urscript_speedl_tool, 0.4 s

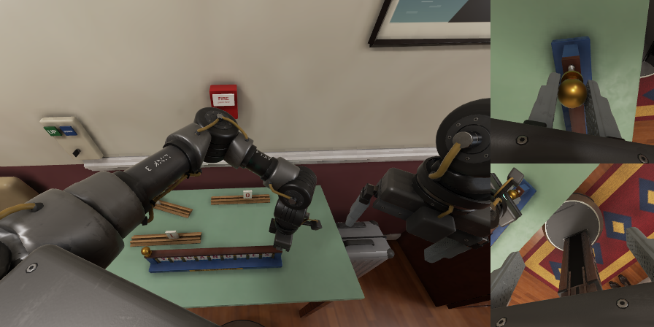R 242 319 142, 0 100 0, 86 0 -50, 110. L 117 650 266, 0 100 0, -29 0 -96, 27. Head 20 45. Camera 813, 0 71 70, 100 0 0

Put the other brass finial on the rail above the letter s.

speedl(in_tool([0.000, 0.000, 0.000, 0.00, 0.00, 0.00]), a=5) # right
rq_move(0) # right
speedl(in_tool([-0.001, 0.000, 0.047, 0.00, 0.00, 0.00]), a=5) # left
rq_move(255) # left
set_head([0.00, 0.00])
